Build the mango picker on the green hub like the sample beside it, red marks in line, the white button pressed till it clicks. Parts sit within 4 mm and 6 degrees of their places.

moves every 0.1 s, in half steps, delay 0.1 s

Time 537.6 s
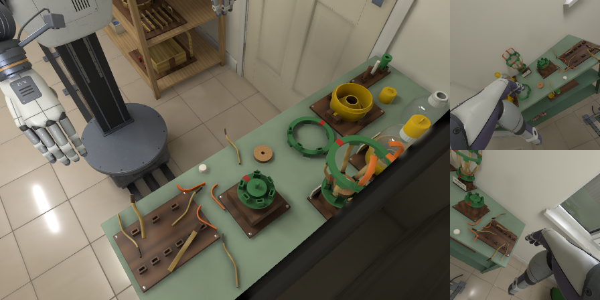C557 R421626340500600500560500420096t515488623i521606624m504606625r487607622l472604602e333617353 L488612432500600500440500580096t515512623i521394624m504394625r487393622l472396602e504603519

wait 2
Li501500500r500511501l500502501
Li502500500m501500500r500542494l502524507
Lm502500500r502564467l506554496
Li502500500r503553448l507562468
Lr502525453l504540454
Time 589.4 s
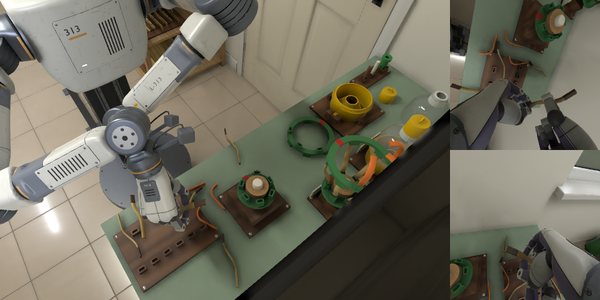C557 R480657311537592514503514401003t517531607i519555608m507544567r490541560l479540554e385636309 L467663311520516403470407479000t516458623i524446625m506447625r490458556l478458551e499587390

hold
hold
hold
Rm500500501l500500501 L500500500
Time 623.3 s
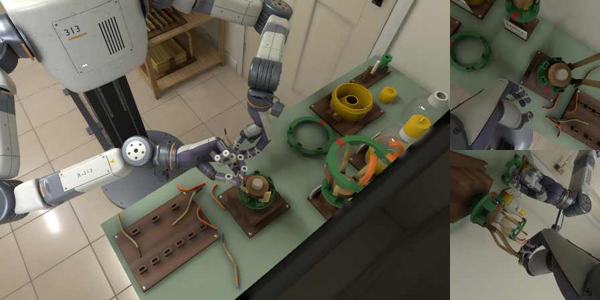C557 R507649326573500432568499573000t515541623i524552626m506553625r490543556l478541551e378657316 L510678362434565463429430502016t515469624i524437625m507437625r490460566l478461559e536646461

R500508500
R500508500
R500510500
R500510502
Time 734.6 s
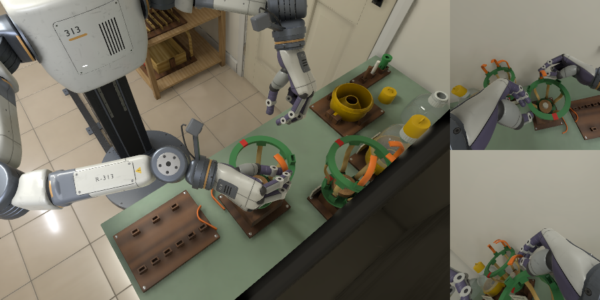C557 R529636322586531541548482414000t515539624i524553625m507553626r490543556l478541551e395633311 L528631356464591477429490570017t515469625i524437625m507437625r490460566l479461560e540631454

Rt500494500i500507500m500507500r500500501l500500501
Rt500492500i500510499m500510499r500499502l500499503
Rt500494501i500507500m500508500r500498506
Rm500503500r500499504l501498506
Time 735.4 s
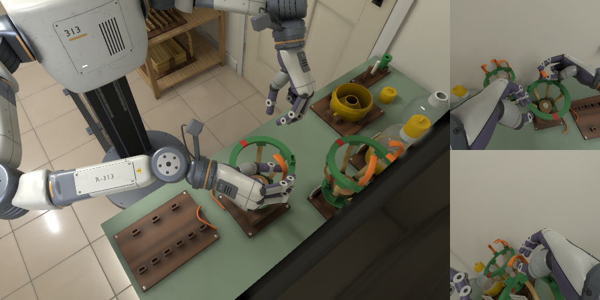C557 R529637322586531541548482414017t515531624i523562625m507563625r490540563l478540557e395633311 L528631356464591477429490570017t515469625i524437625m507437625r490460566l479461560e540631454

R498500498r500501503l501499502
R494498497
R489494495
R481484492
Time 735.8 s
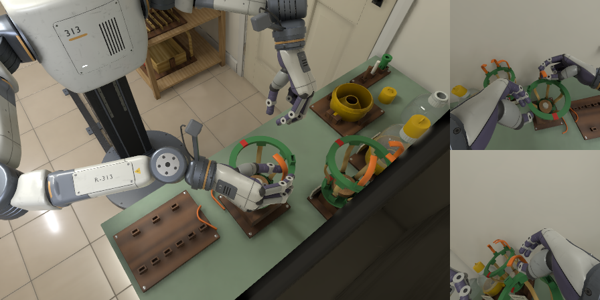C557 R528636322586531541548482414016t515531624i523562625m507562625r490540566l479539559e394633311 L528631356464591477429490570017t515469625i524437625m507437625r490460566l479461560e540631454

R472474486t500502500m500499500
R458466483498502500500t501509497i500496499m500495498r500500498l500500499e458468483
R443462477496502498500t500503499i500499500m500498499r500500499l501500500
R423458472494504497500t501512497i499495499m499494498r500500498l500500499
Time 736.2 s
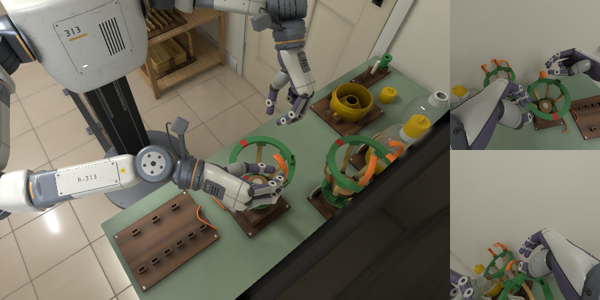C557 R522631319586531540547481414009t516536623i523560625m507560624r490540566l479539559e389629309 L528631356464590477429490570017t515469625i524437625m507437625r490460566l479461560e540631454

R409460470490506497500t502517494i499492497m499492497r500500497l500500497
R398458475482508498500t499495501i500501500m500501501r500500499l500500499e401476485
R401462483476508499500t499490503r500500502l500500502e404474492 Le500496500
R414464497471508502500i501504502r500500502l500500502e420472498
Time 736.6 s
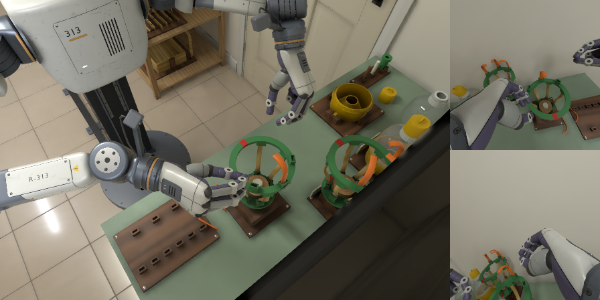C557 R504623313588533533542472414000t516542622i523557624m506556623r491540564l479539557e372625305 L528631356464590477429490570017t515469625i524437625m507437625r490460566l479461560e540631454

R429470507467508506500r500500502l500500502e437470500 L500500500
R445482519463506509500e454466500
R457492525462506513500t500499500
R466492528464504516500
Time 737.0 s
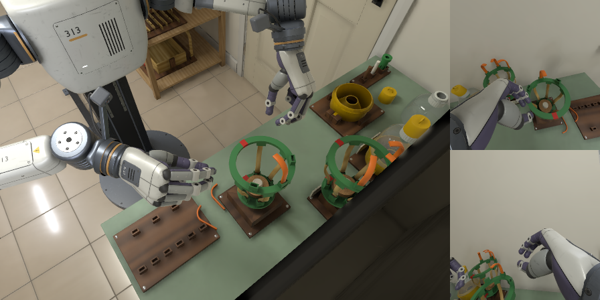C557 R489618315588545517540453421011t515534624i524560626m506560625r491540566l479539560e357617305 L528631356464591477429490570017t515469625i524437625m507437625r490460566l479461560e540631454

R468496528464504516500
R472496529463502518500
R474500527463502519500
R479506525465502520500
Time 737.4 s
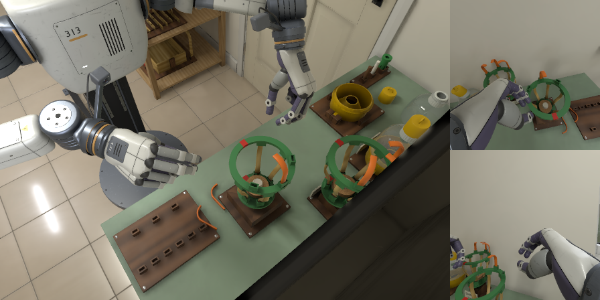C557 R483618320582558503545440434012t515533624i524560626m506560625r491540566l479539560e355611306 L528631356464591477429490570017t515469625i524437625m507437625r490460566l479461560e540631454

R482516528467500522500e502464502
R488530531470498526500e510464501
R496546534476496529500e522466501
R505568537482494532500e540476501
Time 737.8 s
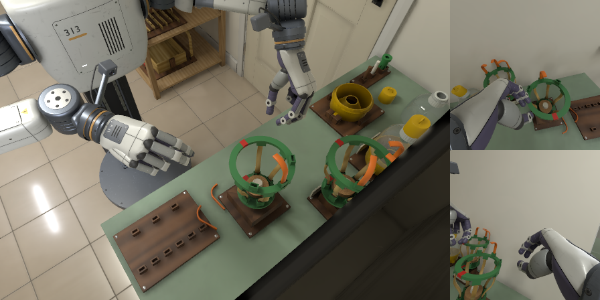C557 R480624326571570490556436448012t515533624i524560626m506560625r491540566l479539560e357604306 L528631356464591477429490570017t515469625i524437625m507437625r490460566l479461560e540631454

R514584536488492535500
R519600537493490537500
R522602535497490538500e566498500
R519588529500492532500e562498504
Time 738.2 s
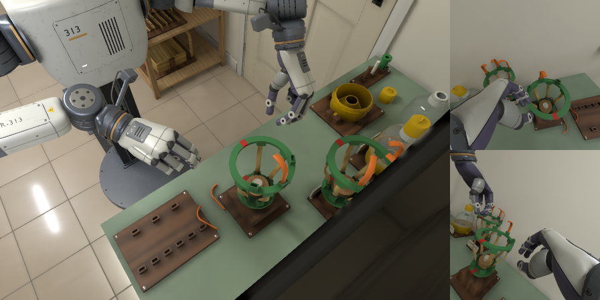C557 R482640332555583489571446454012t515533624i524560626m506560625r491540566l479539560e365603306 L528631356464591477429490570017t515469625i524437625m507437625r490460566l479461560e540631454

R515570522501494524500e550498504
R512560518501496520500e540500503
R514564520503496521500e544504504
R519584525505494527500e560508508
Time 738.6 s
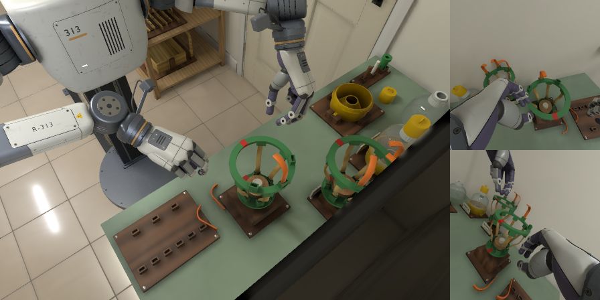C557 R485657337539592492582462457012t515533624i524560626m506560625r491540566l479539560e377603307 L528631356464591477429490570017t515469625i524437625m507437625r490460566l479461560e540631454

R525604527506492535500e577512514
R526614530507492537500e584516519
R525612527508494535500
R519602523506496529500
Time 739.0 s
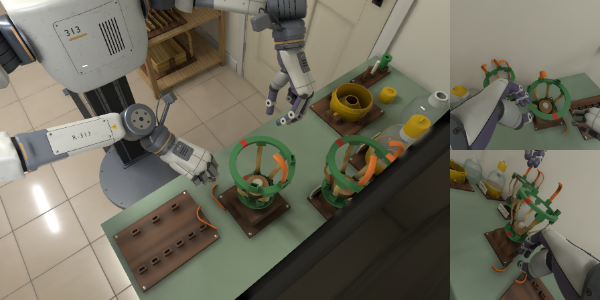C557 R488676342519598497590481460012t515533624i524560626m506560625r491540566l479539560e389605309 L528631356464591477429490570017t515469625i524437625m507437625r490460566l479461560e540631454

R514588518503496523500
R511568511502498514500
R505548505e523522509
R502532500500500502500
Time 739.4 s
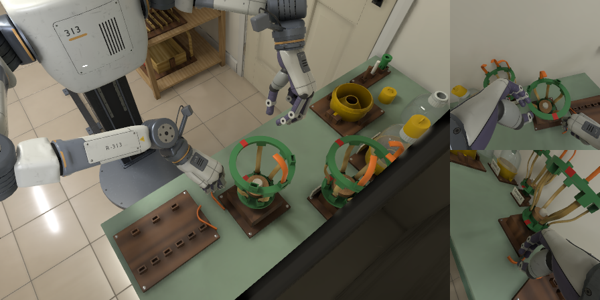C557 R490693345505600500592496461012t515533624i524560626m506560625r491540566l479539560e401613312 L528631356464591477429490570017t515469625i524437625m507437625r490460566l479461560e540631454

R500518500
hold
hold
R500500500
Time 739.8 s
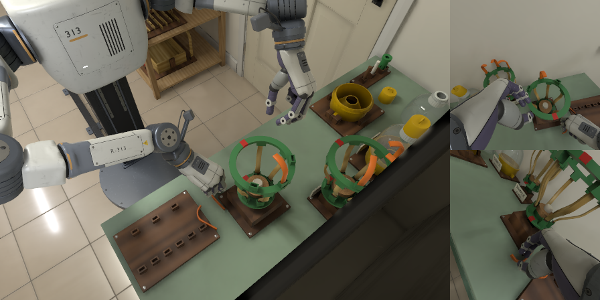C557 R491695345505600500592496462012t515533624i524560626m506560625r491540566l479539560e402614313 L528631356464591477429490570017t515469625i524437625m507437625r490460566l479461560e540631453

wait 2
R500504500
R500512500
R500520500
R500526500500500502500
R502526500
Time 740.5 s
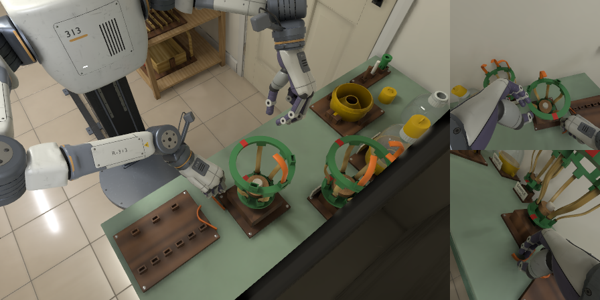C557 R490699345504600500592496462012t515533624i524560626m506560625r491540566l479539560e402617313 L528631356464591477429490570017t515469625i524437625m507437625r490460566l479461560e540631454

R502522502
R502516502
R500512500
hold
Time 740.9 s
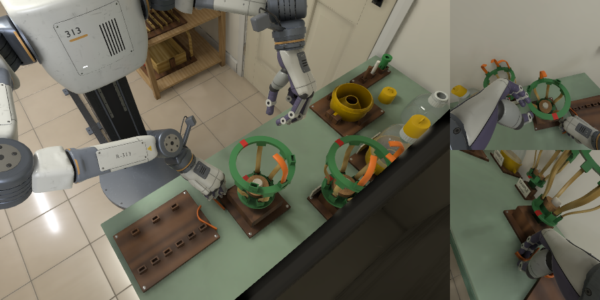C557 R491702346504600500592496462012t515533624i524560626m506560625r491540566l479539560e403619313 L528631356464591477429490570017t515469625i524437625m507437625r490460566l479461560e540631454

hold
Rt500501500i500497500m500498500
Rt500504500i500494500m500496500
Rm500496500
Rt500504500i500494500m500495500
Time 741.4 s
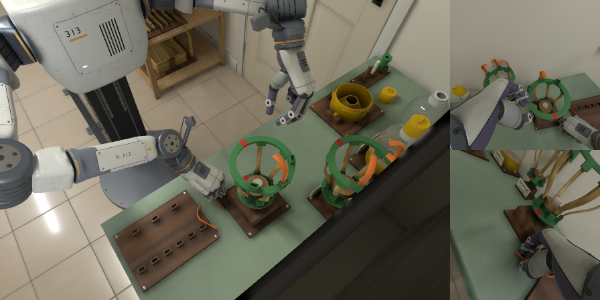C557 R491702346504600500592496462009t515534624i524558626m506558625r491540566l479539560e403619313 L528631356464591477429490570017t515469625i524437625m507437625r490460566l479461560e540631454

Rt500505500i500495500m500495500
Rt500503500m500495500
Rt501516495i498492497m499494497r499500499l500500499
Rt505537480i495482490m498484490r500500497l500500497
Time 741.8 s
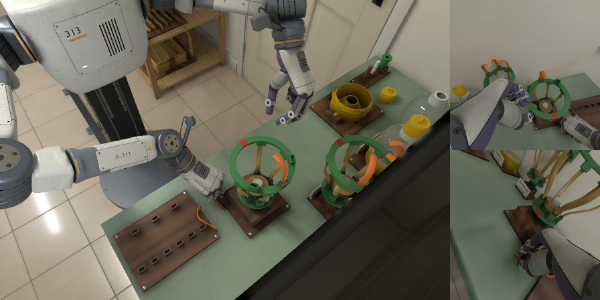C557 R491702346504600500592496462003t515535625i525553626m507554626r491540566l479539560e403619313 L528631356464591477429490570017t515469625i524437625m507437625r490460566l479461560e540631454

Rt509553461i492473483m498476482l501500497
Rt510553458i492472482m497475481r500500497
Rt509551460i494470482m497474482r500500497l501501497
Rm497474481
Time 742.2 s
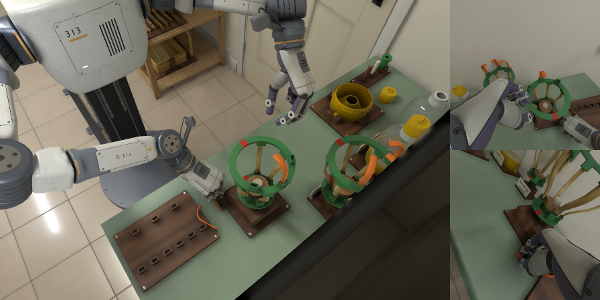C557 R491702345504600500592496462000t516539624i523552625m506552624r490540563l479539557e403619313 L528631356464591477429490570017t515469625i524437625m507437625r490460566l479461560e540631454

Ri492470482r500500497
Rr500500497l500500498
R500502500 L500500500500502498500
R500498500r500501497l500500498 L498502500501504496500
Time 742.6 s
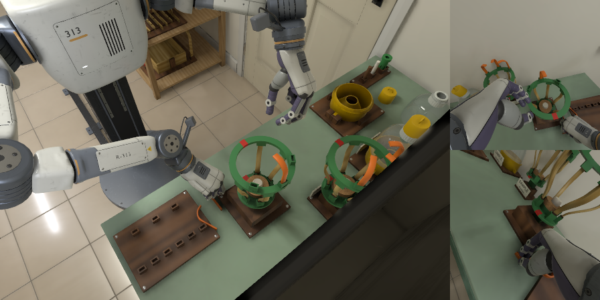C557 R491702345504600499592496462000t516539623i523552626m507552624r490540560l479540554e403619313 L528631356464591477429490570017t515469625i524437625m507437625r490460566l479461560e540631454

R500488500 L496502499497506492500
R500470500t508550462m497474482l500501498e500472500 L494504499496512487500
R500454500502502500500t506546469i493473485m497477485r499501498 L490504501492516481500
R498446498506506501500t505540476i494477488m498480488 L486504500491522475500
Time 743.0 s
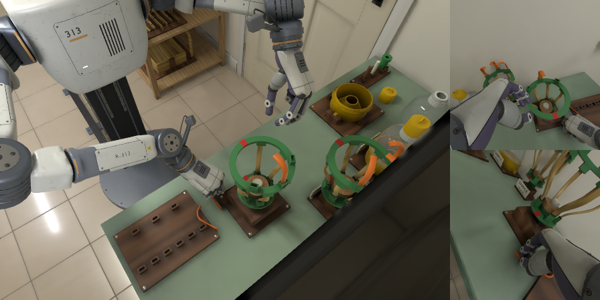C557 R491698345504600500592496462000t516539623i523552626m507553625r491541557l479540552e402615313 L527632356469592477433496575017t515469625i524437625m507437625r490460566l479461560e540631455

R495452493510512503500t504539477m498481488r499501499l500501499 L484506500492524471500
R494458487515520506500r500502499 L486504498492526471500
R494468485519524508500 L484506500490526470500
R492476485523526511500 L482506500490526470500
